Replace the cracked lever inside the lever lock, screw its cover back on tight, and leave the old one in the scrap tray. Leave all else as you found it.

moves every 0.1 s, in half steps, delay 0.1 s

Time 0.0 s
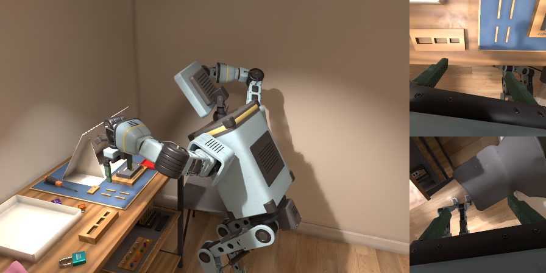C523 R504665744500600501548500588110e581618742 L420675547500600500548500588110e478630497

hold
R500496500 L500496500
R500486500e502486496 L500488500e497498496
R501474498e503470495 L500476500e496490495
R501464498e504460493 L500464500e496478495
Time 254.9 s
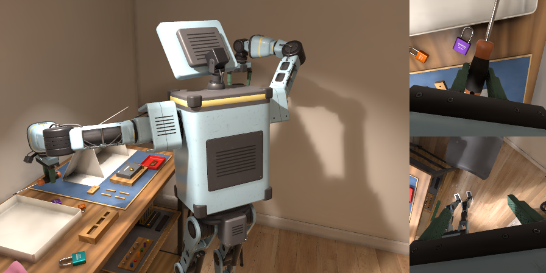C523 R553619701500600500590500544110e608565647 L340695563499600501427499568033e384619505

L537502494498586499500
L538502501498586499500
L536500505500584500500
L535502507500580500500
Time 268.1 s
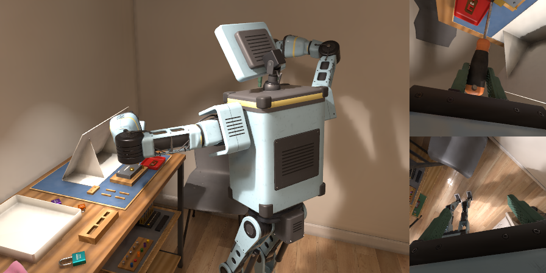C523 R595619709500600500585500553110e656565662 L424661624502560580400501502033e443623506

L500510496501500498500
L501510498
L500510500
L501512503
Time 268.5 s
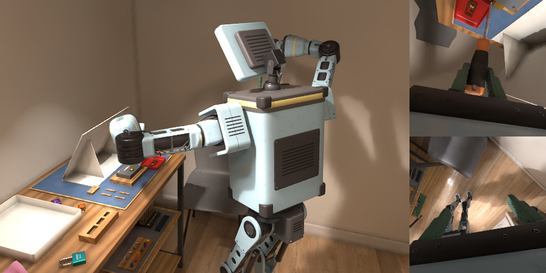C523 R595619709500600500585500553110e656565662 L424664623503559580400502502033e443623506

L501512503
L501510503
L500500500
hold
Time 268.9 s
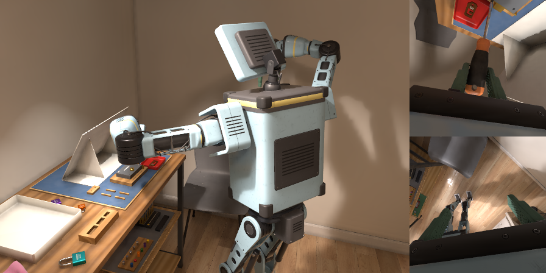C523 R595619709500600501585500553110e656565662 L424665623503559580400502502033e443624506

hold
hold
hold
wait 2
L500506500
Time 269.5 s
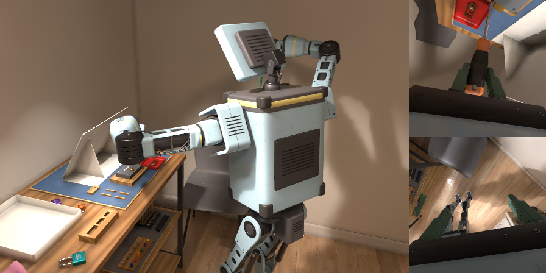C523 R595619709500600501585500553110e656565662 L424665623503559580400502502033e443624506

L500510500500502500500
L502510501500512500500
L503510499500524500500
L503510499498530499500
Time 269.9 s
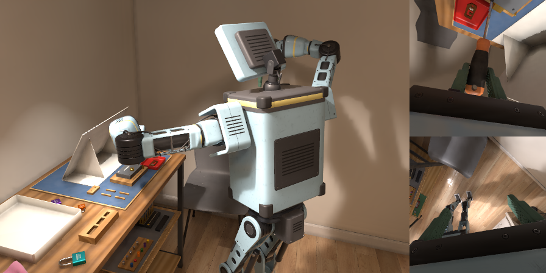C523 R595619709500600501585500553110e656565662 L424666623505559580400501506033e443624507

L502510501498530499500
L502510501498530499500
L504510500499532502500
L504508500499532502500
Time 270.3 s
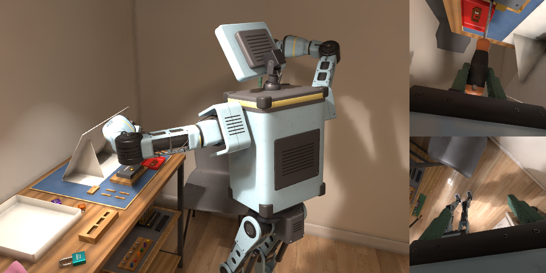C523 R595619709500600500585500553110e656565662 L424666623523559577404502527033e441627511

L503508499498532499500
L503508499498532499500
L504508500499532502500
L504508500499532502500
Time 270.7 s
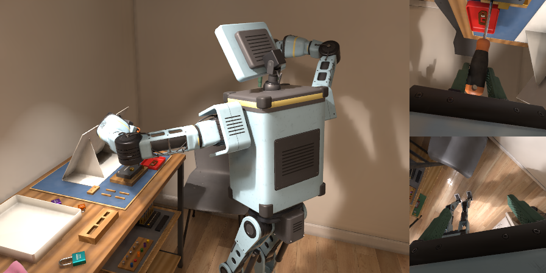C523 R595619710500600500585500553110e656565662 L424666623540559570412502548033e440630518

L503508499500530500500
L501506498500520500500
hold
hold
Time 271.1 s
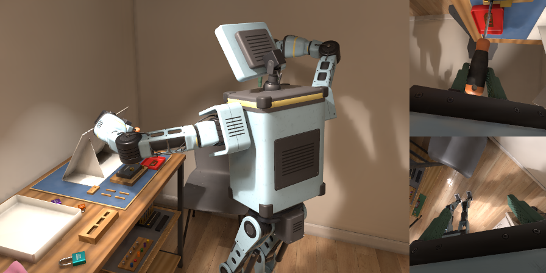C523 R595619710500600500585500553110e656565662 L425666623552559562423501563033e438633525

hold
L502508501498510499500
L502508501497522501500
L503508499499524502500
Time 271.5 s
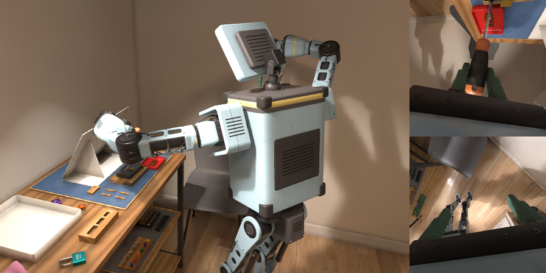C523 R595619709500600501585500553110e656565662 L425666623553559561424501565033e438633526

L503508499500514500500
L501508498500506500500
hold
L502508501
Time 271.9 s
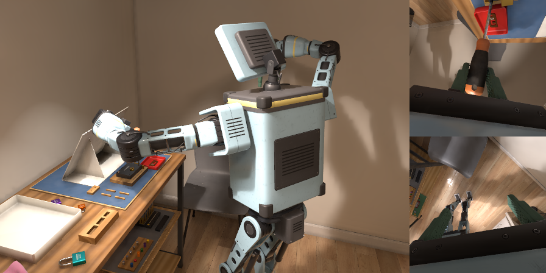C523 R595619709500600501585500553110e656565662 L425666623559559555431501572033e438634531

L502508501498500499500
L502508501500492500500
L502500501500488500500
L500484500
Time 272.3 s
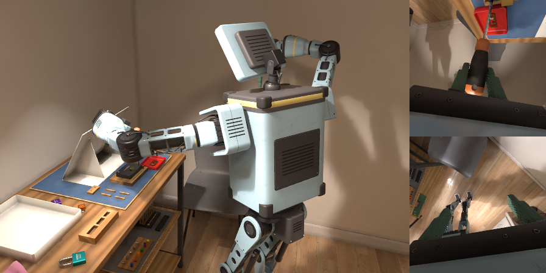C523 R595619710500600500585500553110e656565662 L425666623557559557429501570033e438634530

L496474498497492501500
L491476495495482502500
L485486490494470504500
L479492485494458504500
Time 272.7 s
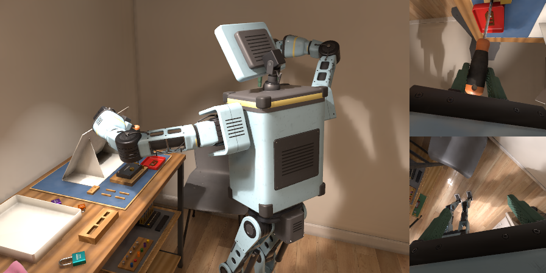C523 R595619710500600501585500553110e656565662 L424662622551561560423502563033e438632526

L475496483496450503500
L472496484499448502500
L472494484503450499500
L474494485505450498500
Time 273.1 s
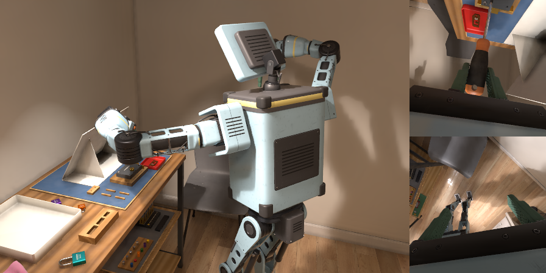C523 R595619709500600501585500553110e656565662 L419660619526564572405502532033e441626512

L473496482504450497500
L474498480501450498500
L474500480499450497500
L475502478496450498500
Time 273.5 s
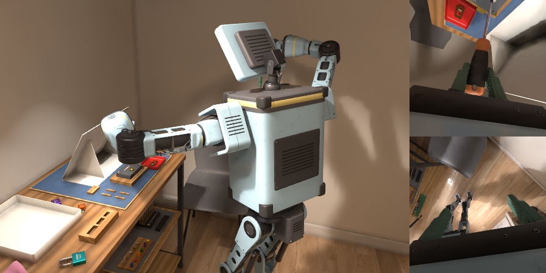C523 R595619709500600501585500553110e656565662 L413660615497563578400502494033e445621502

L473502477496450498500
L472502476498448499500
L472502476502448501500
L473500477505448503500
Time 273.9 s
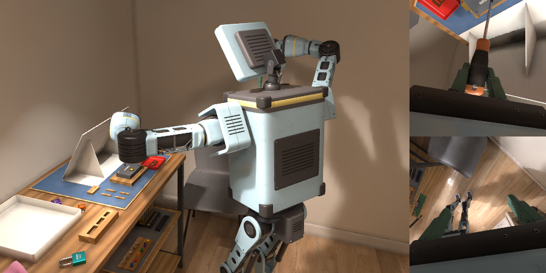C523 R595619709500600501585500553110e656565662 L407660610469565569410502457033e446618499

L476498481507456504500
L480498486509468505500
L489500490507480504500
L496500495
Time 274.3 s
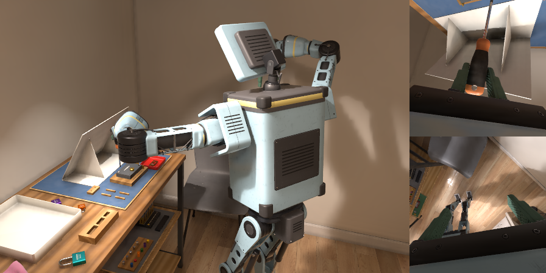C523 R595619710500600501585500553110e656565662 L402660606446560559428502431033e446618499

L500500500500498500500
L500500500
hold
L501502498
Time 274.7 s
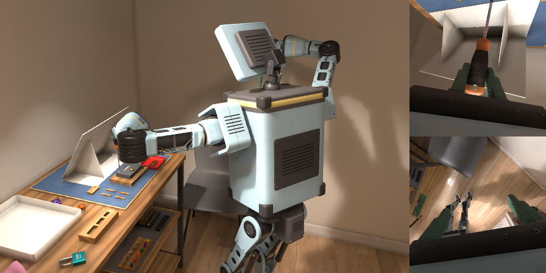C523 R595619709500600501585500553110e656565662 L401660605443559557431503428033e446618499

L499506497
L500510496497498501500
L500512496
L502510496
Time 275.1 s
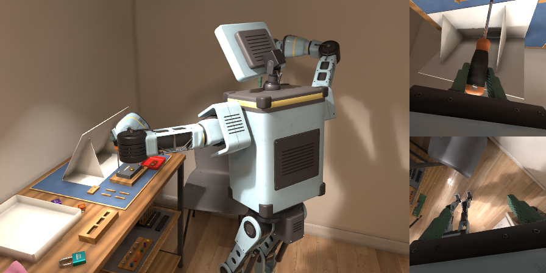C523 R595619709500600501585500553110e656565662 L401661604442560556431502427033e446618499

L501508498
L501508498
L500510500
L499510502
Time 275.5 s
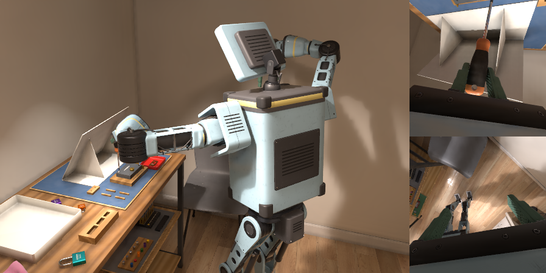C523 R595619709500600501585500553110e656565662 L402663604442560556431502427033e446619499

L499512502
L499512502
L499510502
L501510503500500500500
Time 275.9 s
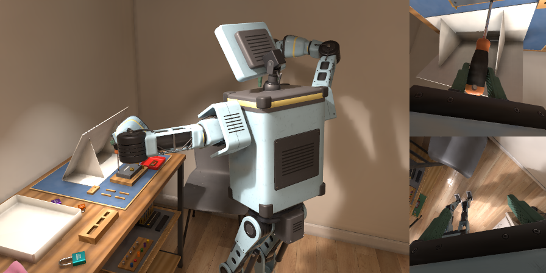C523 R595619709500600501585500553110e656565662 L401666604442559556432501427033e446619499

L500500500
hold
hold
hold
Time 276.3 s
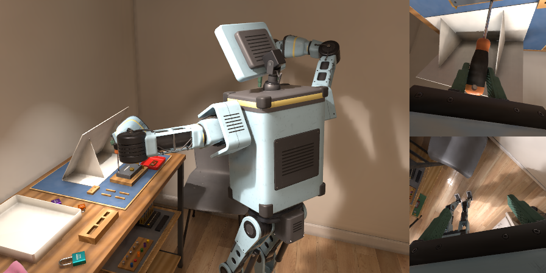C523 R595619710500600500585500553110e656565662 L401666604442560556432501427033e446619499

hold
hold
L502502501
L502508501
L502510501500506500500
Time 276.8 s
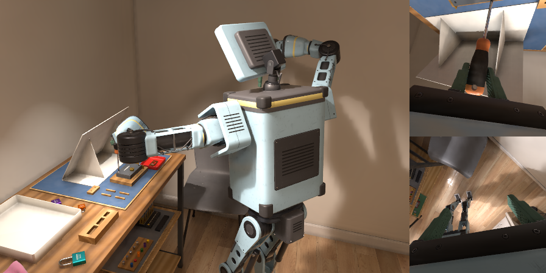C523 R595619709500600501585500553110e656565662 L401666604442559556432501427033e446619499

L500510500501518498500
L500512500499528497500
L502512501499532497500
L502510501498532499500
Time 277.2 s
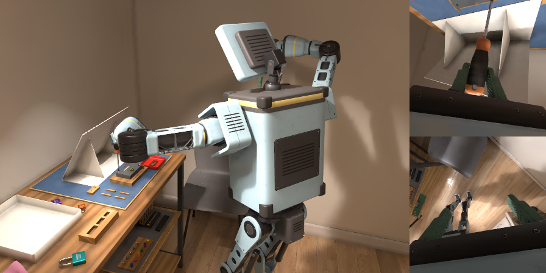C523 R595619709500600500585500553110e656565662 L401665604449559563423501436033e447617497

L504510502496532498500
L502510501496534498500
L503510499498534499500
L503510499498532499500
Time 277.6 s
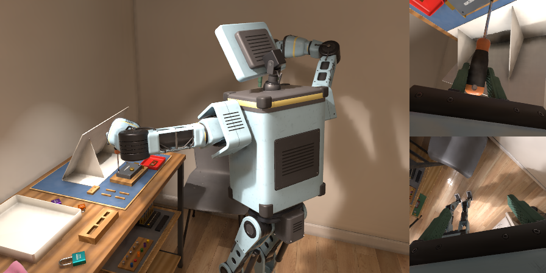C523 R595619710500600500585500553110e656565662 L402665605465559573410501456033e448615495

L503510499498532499500
L504510502498528499500
L504510502497516501500
hold
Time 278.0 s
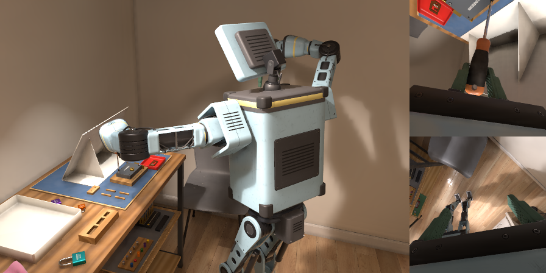C523 R595619709500600500585500553110e656565662 L402665604482559579403501477033e448616496

L502510501498504499500
hold
hold
L502510501498506499500
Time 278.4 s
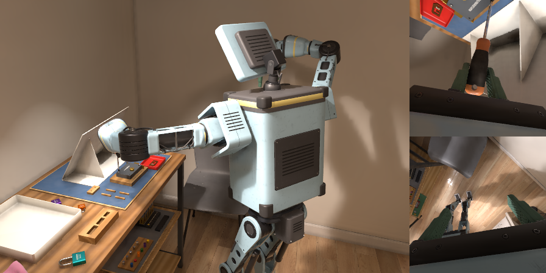C523 R595619709500600500585500553110e656565662 L402665605483559579402501478033e448616496

L502510501498516499500
L502510501498518499500
L502510501497512501500
hold
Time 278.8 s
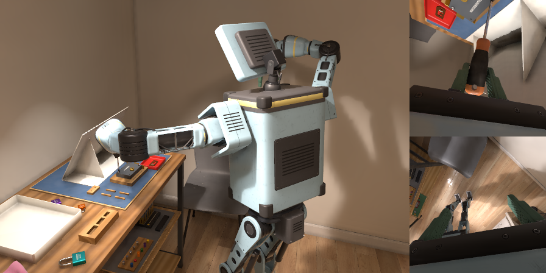C523 R595619709500600500585500553110e656565662 L402665605489558580401501485033e447617497

hold
hold
L500510500496494498500
L500506500498488499500
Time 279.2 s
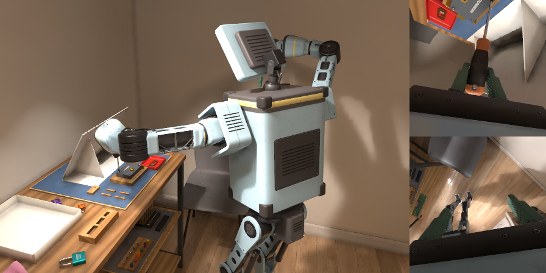C523 R595619709500600501585500553110e656565662 L402665605489559580401501486033e447617497

L501490498498492499500
L500472496497496496500
L497466487493494492500
L497476476489490486500
